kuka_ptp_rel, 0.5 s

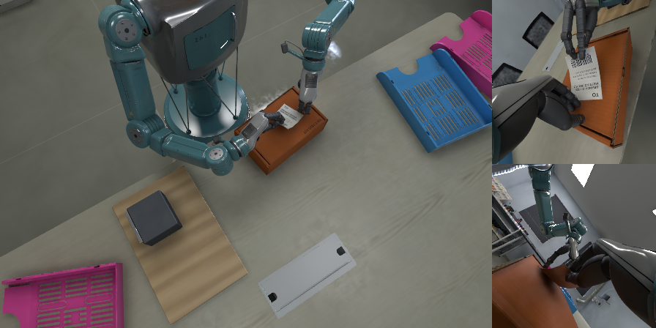R joints 42 23 -25 93 115 -63 -82, 518 -26 879, 17 81 -56, -14 58 80, 0, tips 15 42 124, 22 50 126, 4 53 124. L joints 77 39 -64 117 58 -79 31, 507 94 844, -6 5 -100, -77 64 8, 16, tips 15 -31 124, 21 -62 125, 5 -63 125. Torso joints 182. Base. Camera 798 -385 1744, -26 22 -94, 64 77 0

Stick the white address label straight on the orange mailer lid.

R: PTP_REL {A1 1.26, A2 -1.15, A3 -1.44, A4 1.91, A5 -2.12, A6 2.25, A7 3.19}
R: SET_thumb({thumb_x 0.5, thumb_y 0.9, thumb_z -0.9})
R: SET_index({index_x -0.6, index_y -1.2, index_z -0.8})
R: SET_middle({middle_x -0.7, middle_y 0.9, middle_z 0.9})
L: GRIP(16.4)
